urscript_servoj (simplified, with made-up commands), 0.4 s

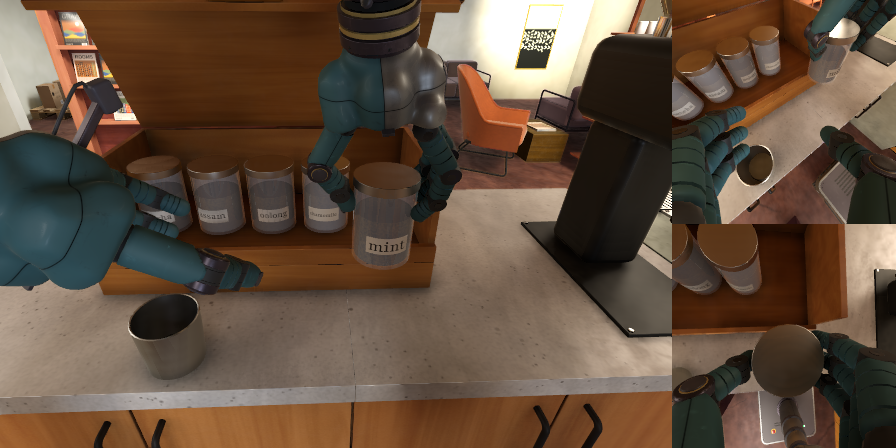R joints -49 47 -19 106 142 -35 -23, 654 105 241, 32 -14 -94, -6 -99 13, 90, tips 0 -57 231, 37 53 234, 0 61 235, -37 48 234. L joints -12 44 -72 135 96 76 -78, 537 362 226, 61 -44 -65, -61 -79 -4, 126, tips 0 78 232, 37 -76 235, 0 -76 235, -37 -76 234. Torso joints 265. Camera 147 214 487, 86 -6 -51, -7 -100 0
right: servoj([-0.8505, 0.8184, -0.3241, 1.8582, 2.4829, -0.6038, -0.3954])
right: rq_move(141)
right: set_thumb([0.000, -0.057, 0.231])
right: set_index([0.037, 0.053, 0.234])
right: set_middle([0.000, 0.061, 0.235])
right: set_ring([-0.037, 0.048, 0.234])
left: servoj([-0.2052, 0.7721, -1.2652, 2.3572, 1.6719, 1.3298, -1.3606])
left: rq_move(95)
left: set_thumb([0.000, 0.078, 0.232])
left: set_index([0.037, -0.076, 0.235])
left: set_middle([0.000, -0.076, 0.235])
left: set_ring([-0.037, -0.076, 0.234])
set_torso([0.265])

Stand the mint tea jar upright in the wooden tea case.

right: servoj([-0.7336, 0.8736, -0.2589, 1.6961, 2.4810, -0.6698, -0.4783])
right: rq_move(160)
right: set_thumb([0.000, -0.034, 0.227])
right: set_index([0.037, 0.040, 0.232])
right: set_middle([0.000, 0.044, 0.233])
right: set_ring([-0.037, 0.041, 0.233])
left: set_thumb([0.000, 0.079, 0.232])
left: set_middle([0.000, -0.077, 0.234])
